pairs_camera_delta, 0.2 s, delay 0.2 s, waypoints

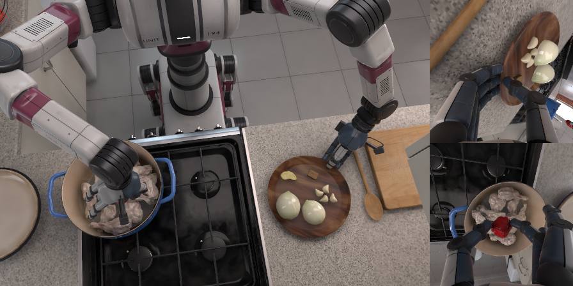R -231 138 908, -16 43 89, -94 21 -27, 32, tips 0 -26 145, 23 79 145, 0 24 147, -23 78 145. L 361 61 1123, -37 73 57, -47 38 -79, 2, tips 0 12 145, 23 -6 146, 0 -8 146, -23 -7 146. Camera 1100, 0 -34 -94

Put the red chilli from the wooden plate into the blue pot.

R: position x=-18 y=+34 z=+84 rotation rx=+0.5 ry=-0.4 rz=+1.2 grip=-14 thumb thumb_x=+0 thumb_y=+3 thumb_z=-1 index index_x=+0 index_y=+3 index_z=-2 middle middle_x=+0 middle_y=-6 middle_z=-2 ring ring_x=+0 ring_y=+3 ring_z=-2 | L: position x=+0 y=+0 z=+0 rotation rx=+0.0 ry=+0.2 rz=+0.4 grip=-2 thumb thumb_x=+0 thumb_y=-8 thumb_z=-3 index index_x=+0 index_y=+3 index_z=-1 middle middle_x=+0 middle_y=+5 middle_z=-2 ring ring_x=+0 ring_y=+2 ring_z=-1
